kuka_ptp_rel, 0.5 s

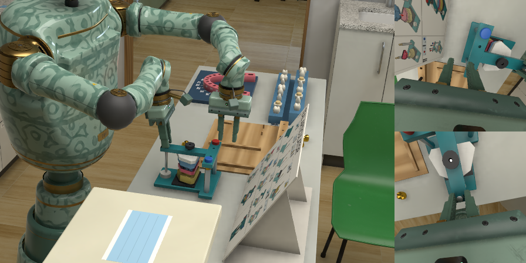R joints 90 15 -93 119 107 -108 128, 357 0 130, 17 4 -98, 20 -98 0, 19. L joints 97 14 -94 77 125 -105 17, 524 45 166, 0 -1 -100, -98 -20 0, 28. Torso joints 361. Base. Camera 1062 -1510 974, -34 83 -44, 92 39 4

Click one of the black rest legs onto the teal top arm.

L: PTP_REL {A1 -2.85, A2 13.64, A3 3.81, A4 -6.23, A5 -1.66, A6 -2.86, A7 -18.39}
